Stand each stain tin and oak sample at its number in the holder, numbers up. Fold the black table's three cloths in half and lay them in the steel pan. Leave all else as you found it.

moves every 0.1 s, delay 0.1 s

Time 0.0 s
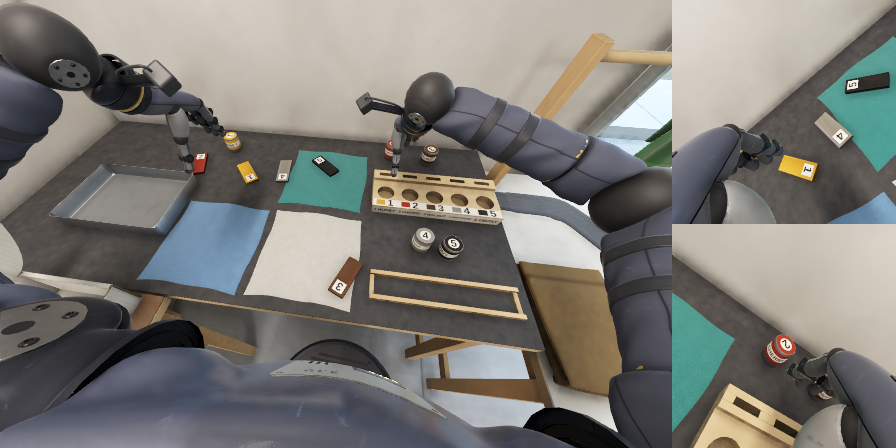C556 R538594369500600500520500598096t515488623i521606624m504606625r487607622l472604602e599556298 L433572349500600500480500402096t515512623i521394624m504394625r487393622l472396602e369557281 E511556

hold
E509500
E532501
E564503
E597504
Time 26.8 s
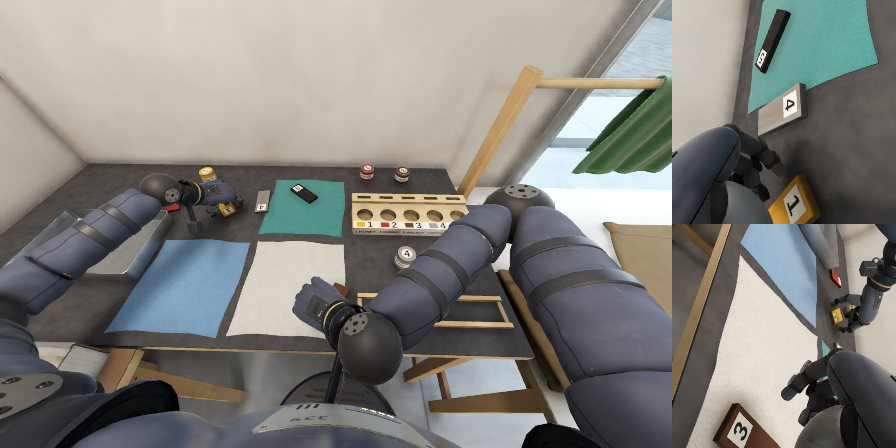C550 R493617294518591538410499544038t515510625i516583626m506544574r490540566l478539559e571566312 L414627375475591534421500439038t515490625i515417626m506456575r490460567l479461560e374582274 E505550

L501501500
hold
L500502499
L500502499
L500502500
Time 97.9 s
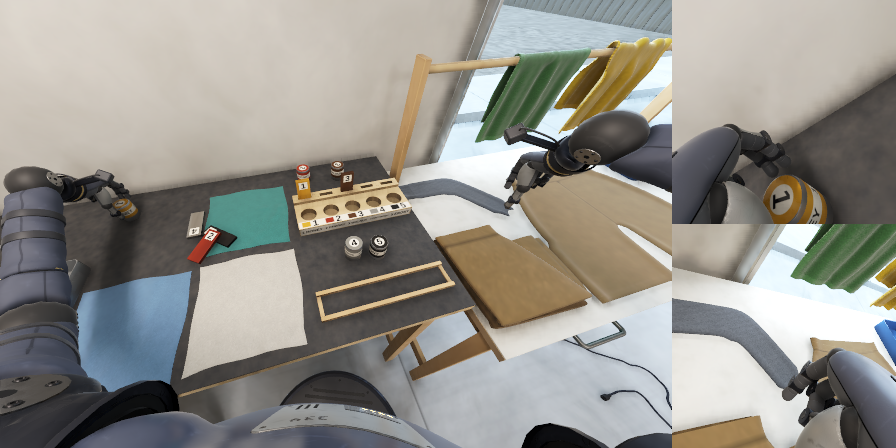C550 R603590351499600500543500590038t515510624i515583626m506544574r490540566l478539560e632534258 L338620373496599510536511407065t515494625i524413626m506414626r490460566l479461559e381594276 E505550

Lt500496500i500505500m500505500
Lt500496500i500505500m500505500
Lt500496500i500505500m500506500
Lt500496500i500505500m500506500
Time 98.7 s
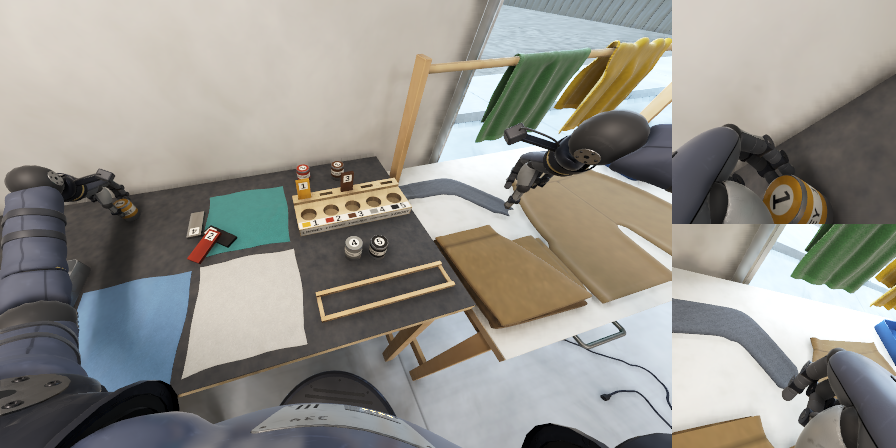C550 R603590351499600500543500590038t515510624i515583626m506544574r490540566l478539560e632534258 L338620373496600509537510407044t515484625i524425626m506426626r490460566l479461559e381594277 E505550

Lt500501500i500505500
L500500499t500498500i500501500m500503499
Lt501490499i499504499m500507499r500500499l500500499
Lt501481496i499507498m500510497r500500497l500500497
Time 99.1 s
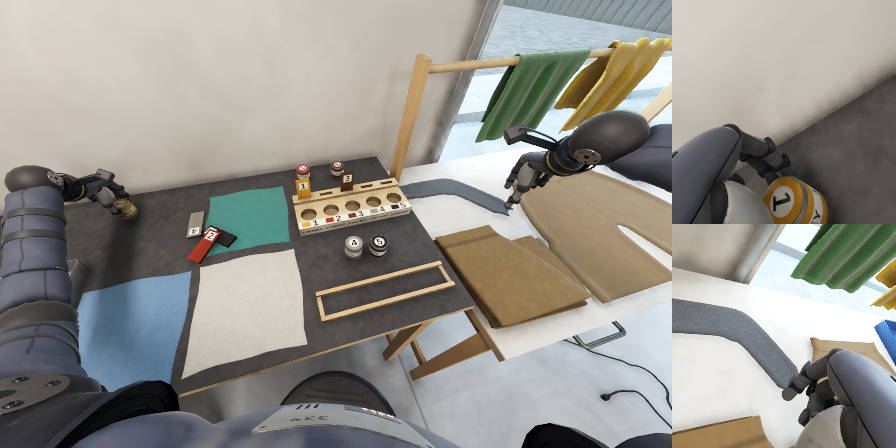C550 R603590351499600500543500590038t515510624i515583626m506544574r490540566l478539560e632534258 L338620373496600509536510407042t515485625i524428626m506427625r490460566l479461559e381594277 E505550

Lt502476495i499510498m500512497l501500497
Li499510498m500511496r500500497
Lt501477495i499511497m500513496r500500497l501499498
L501498500l501500498
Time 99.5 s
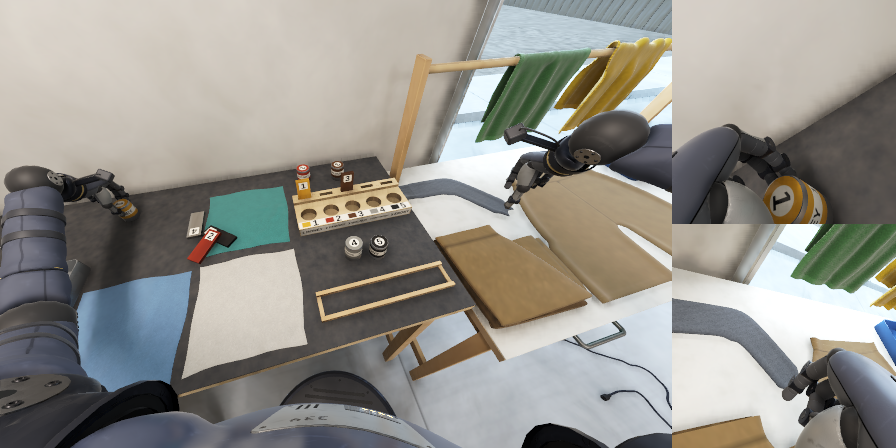C550 R603590351499600500543500590038t515510624i515583626m506544574r490540566l478539560e632534258 L338620373496600509536510407039t516482624i524428625m506428625r490460562l479461556e381594277 E505550

L503492499r500500497l500500498
L506484498i499510498r500500497l500500498
L510476496
L514470495r499499498l500499498
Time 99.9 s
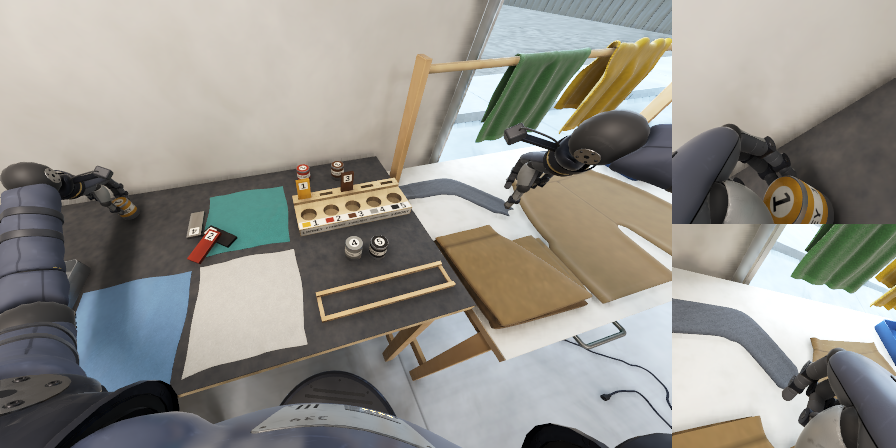C550 R603590351499600500543500590038t515510624i515583626m506544574r490540566l478539560e632534258 L340616372496600509537510407039t515483624i524429625m506429625r491460559l479460554e380593276 E505550

L520471495
L526476495500501500500
L533486495i498510498r500499498l500499499
L539494496
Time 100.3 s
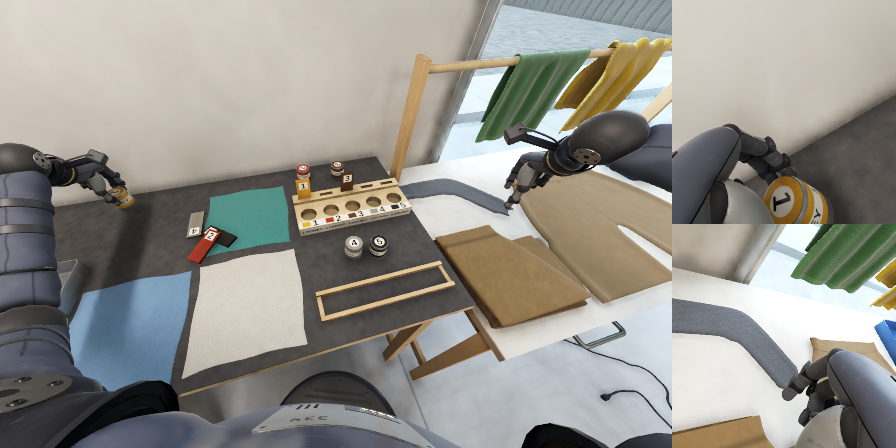C550 R603590351499600500543500590038t515510624i515583626m506544574r490540566l478539560e632534258 L349604370496599510536511407039t515483624i524429625m506429625r490459558l479460552e380594274 E505550

L542498497500501499500
L543499496500502499500r500498499l500499499
L543500496500502500500
L543500496
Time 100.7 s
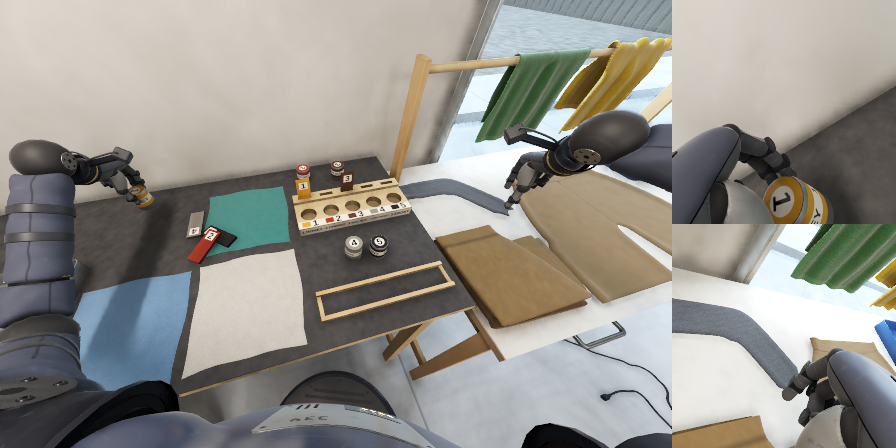C550 R603590351499600500543500590038t515510624i515583626m506544574r490540566l478539560e632534258 L368604368496599510534510407039t515483624i524429625m506429625r490457556l478458551e383600272 E505550

L543499496499501500500
L543500496499502499500
L543500496500502499500
L542499496
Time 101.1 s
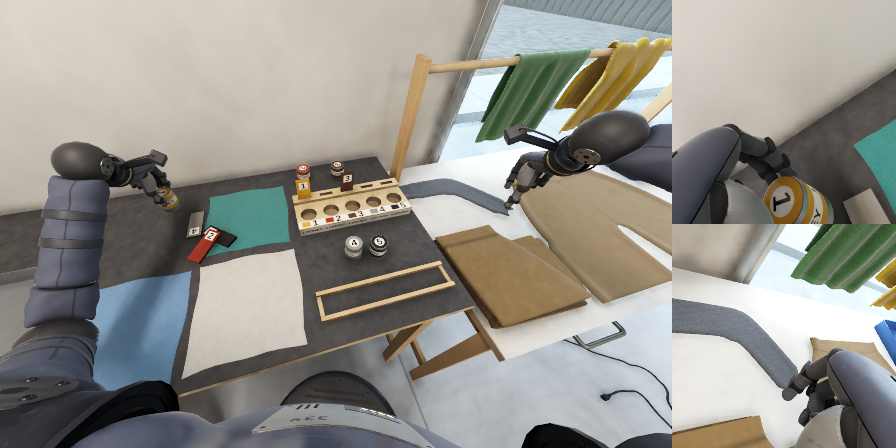C550 R603590351499600500543500590038t515510624i515583626m506544574r490540566l478539560e632534258 L387604366496599510532510406039t515483624i524429625m506429625r490457556l478458551e387604273 E505550

L542499496500501500500
L543499497
L543499497500502500500
L543499496
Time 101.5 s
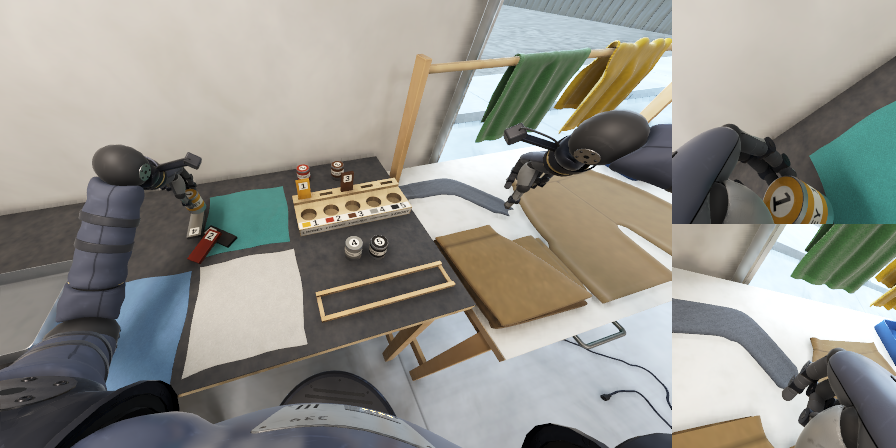C550 R603590351499600500543500590038t515510624i515583626m506544574r490540566l478539560e632534258 L406604365496599510531511406039t515483624i524429625m506429625r490457556l478458551e393607277 E505550

L543499495499501499500
L543500496499502499500
L542500497
L542499496500501500500
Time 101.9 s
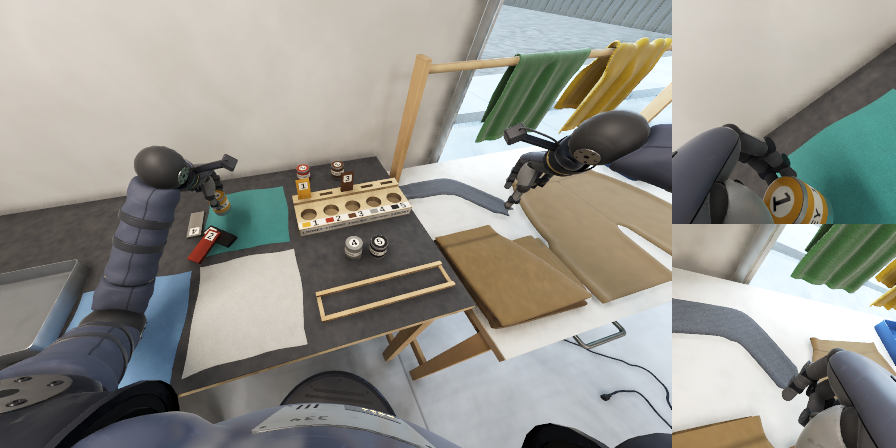C550 R603590351499600500543500590038t515510624i515583626m506544574r490540566l478539560e632534258 L424604363497599510529510405039t515483624i524429625m506429625r490457556l478458551e401610283 E505550

L543499496500501500500
L543499496500502500500
L543500496
L543500496
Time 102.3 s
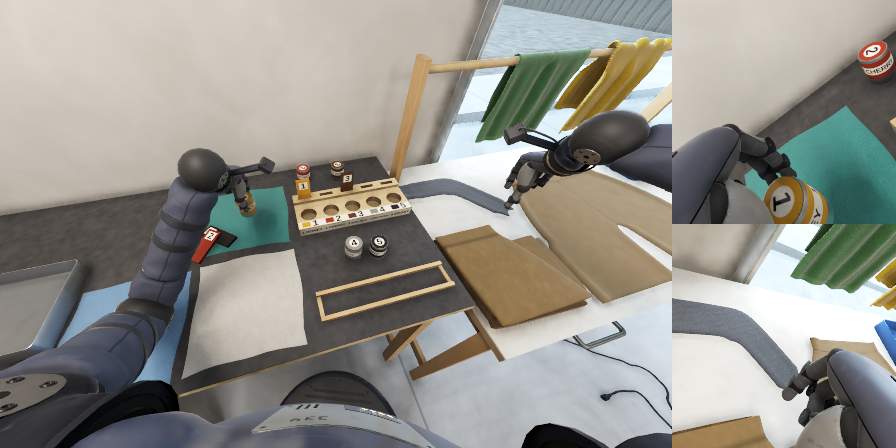C550 R603590351499600500543500590038t515510624i515583626m506544574r490540566l478539560e632534258 L443603361497599510527510404039t515483624i524429625m506429625r490457556l478458551e411611290 E505550

L542500499500501500500
L541502502
L541504506500501499500
L540505510
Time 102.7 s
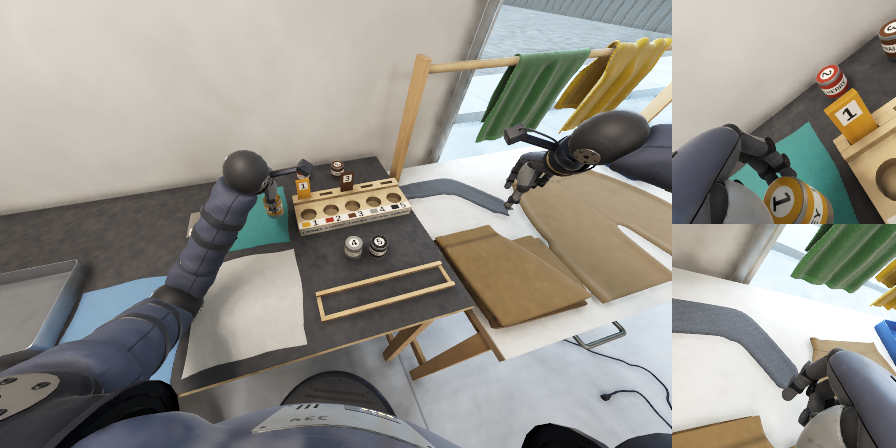C550 R603590351499600500543500590038t515510624i515583626m506544574r490540566l478539560e632534258 L462604361497599510526510404039t515483624i524429625m506429625r490457556l478458551e424612296 E505550

L536507511
L531508510
L524508508e514497507
L517506506t500477495i499510498e505494507
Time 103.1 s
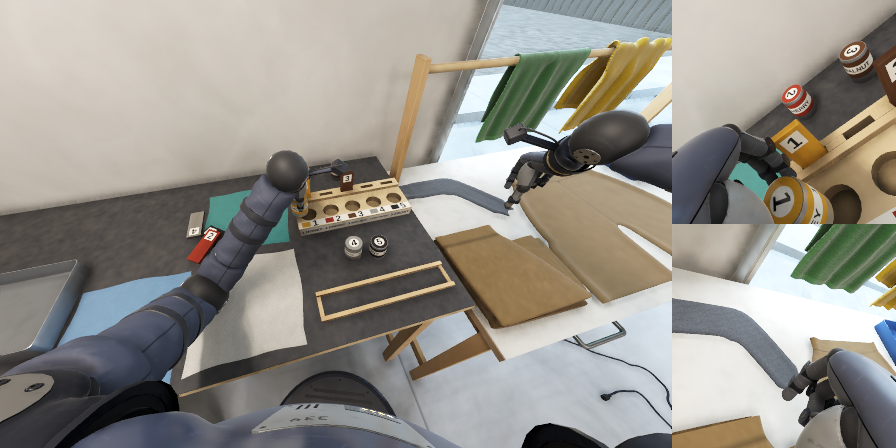C550 R603590351499600500543500590038t515510624i515583626m506544574r490540566l478539560e632535258 L477607365497600509526510404039t515483624i524429625m506429625r490457556l478458551e433611299 E505550

L509503503e501496504
hold
L500500500
hold
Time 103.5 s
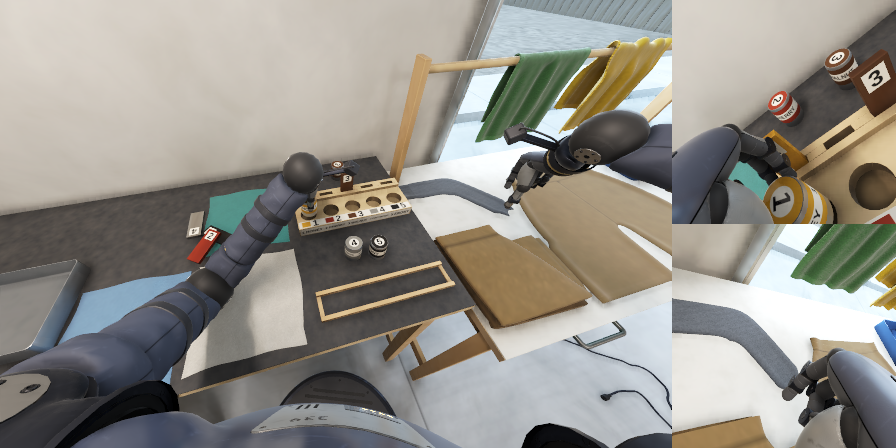C550 R603590351499600500543500590038t515510624i515583626m506544574r490540566l478539560e632534258 L480609367498599510526510404039t515483624i524429625m506429625r490457556l478458551e434610300 E505550

hold
L500499500e486489508
Le473478515
Le471472516
Le473470515
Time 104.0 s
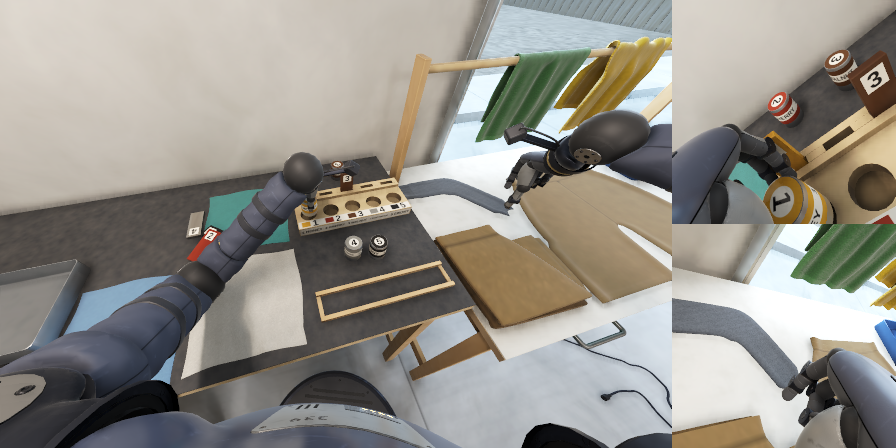C550 R603590351499600500543500590038t515510624i515583626m506544574r490540566l478539560e632534258 L480609367497599510526510404039t515483624i524429625m506429625r490457556l478458551e425602305 E505550

Le475469515
Le478467514
Le481465513
Le483464512
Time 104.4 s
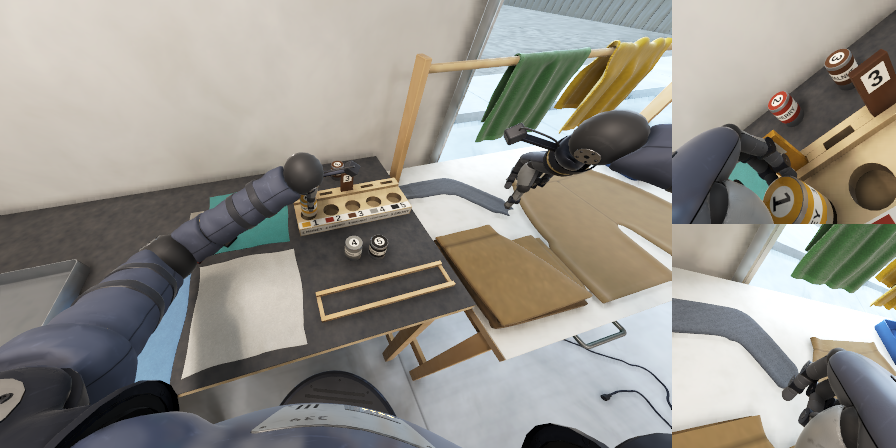C550 R603590351499600500543500590038t515510624i515583626m506544574r490540566l478539560e632534258 L480609367497599510526510404039t515483624i524429625m506429625r490457556l478458551e415588311 E505550

Le486463511
Le492474507
hold
hold
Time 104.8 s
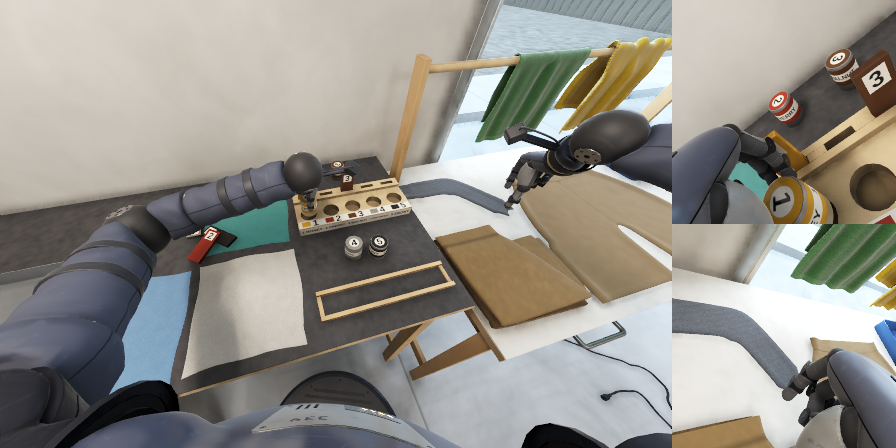C550 R603590351499600500543500590038t515510624i515583626m506544574r490540566l478539560e632534258 L480609367497599510526510404039t515483624i524429625m506429625r490457556l478458551e411577314 E505550

hold
L499501500499500500500
L498502501
L498504502498500500500
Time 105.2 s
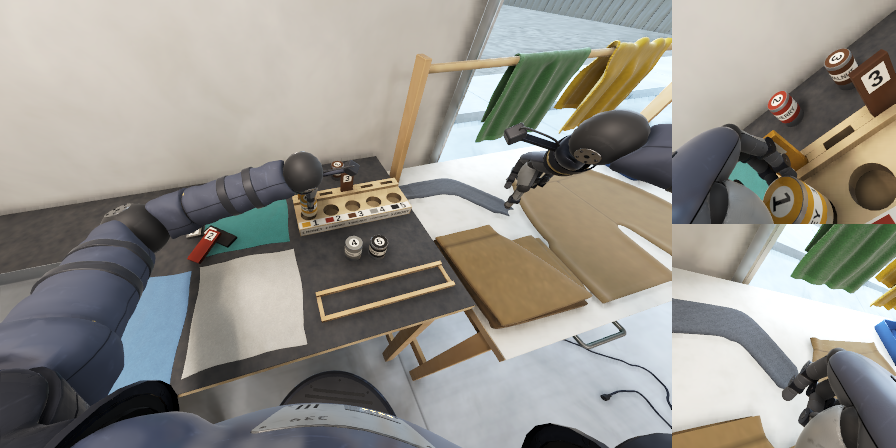C550 R603590351499600500543500590038t515510624i515583626m506544574r490540566l478539560e632534258 L480609367498600509526509404039t515483624i524429625m506429625r490457556l478458551e411578314 E505550

L497506502497500500500
L498505502497500500500
L498503501
hold
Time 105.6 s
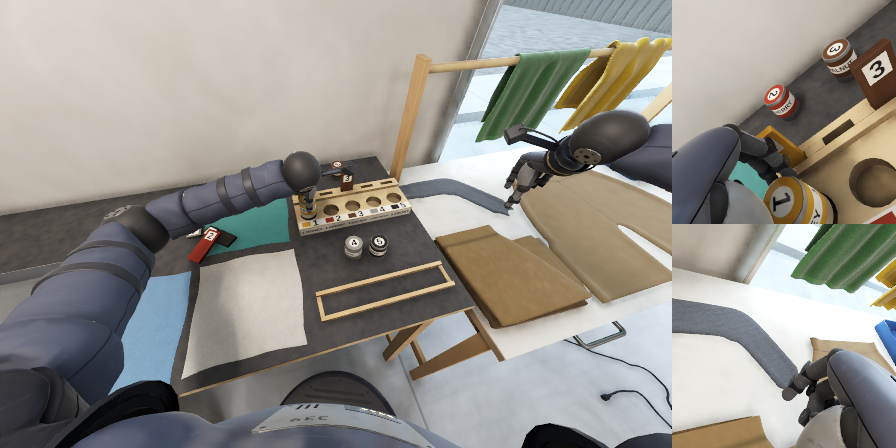C550 R603590351499600500543500590038t515510624i515583626m506544574r490540566l478539560e632534258 L479611368497600505526506404039t515483624i524429625m506429625r490457556l478458551e411578314 E505550

hold
hold
L500501500
L500503500
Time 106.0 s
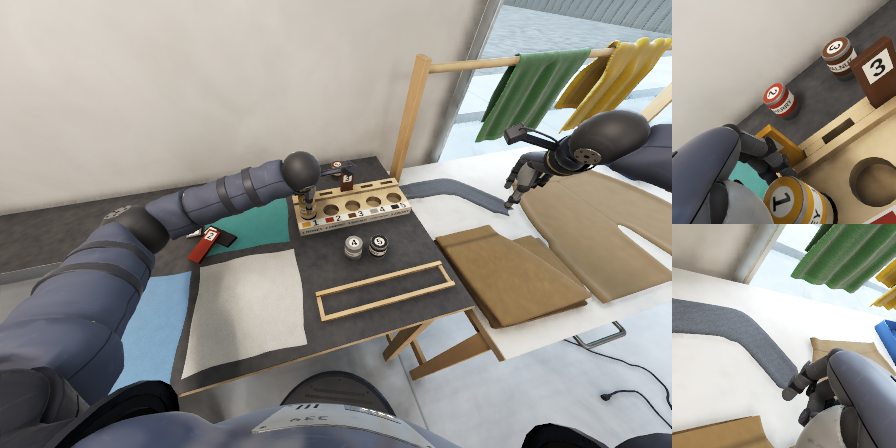C550 R603590351499600500543500590038t515510624i515583626m506544574r490540566l478539560e632534258 L479612368497600505526506404039t515483624i524429625m506429625r490457556l478458551e411578314 E505550

L500504500500500499500
L500504500
L500504500
L500504500
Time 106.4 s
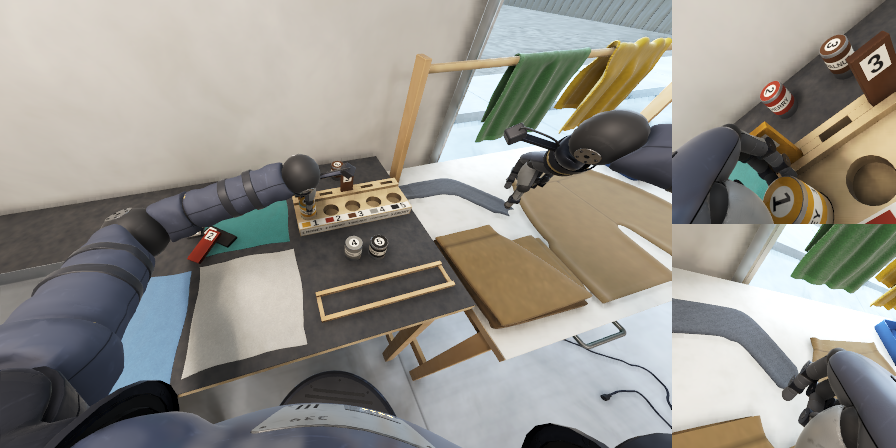C550 R603590351499600500543500590038t515510624i515583626m506544574r490540566l478539560e632534258 L479614368498600505526506404039t515483624i524429625m506429625r490457556l478458551e411580313 E505550

L500504500t502477495
L500504500
L500504499
L500504499
